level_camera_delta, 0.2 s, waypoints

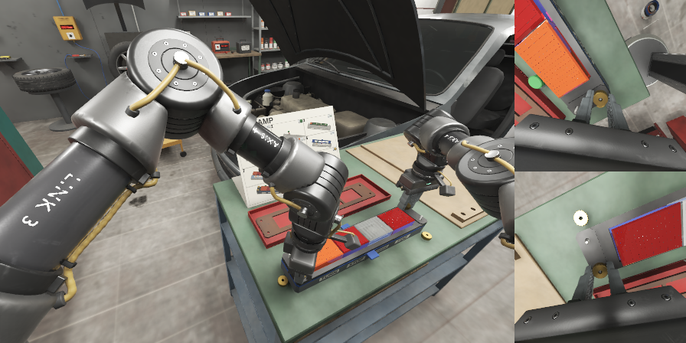R 477 494 498, 0 100 0, -96 0 -27, 24. L 102 492 274, 0 100 0, -36 0 -93, 24. Base. Camera 556, 0 59 81, 100 0 0

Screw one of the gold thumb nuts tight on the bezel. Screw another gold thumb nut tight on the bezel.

R501500499500501500516 L500500499500501500516 B500500500
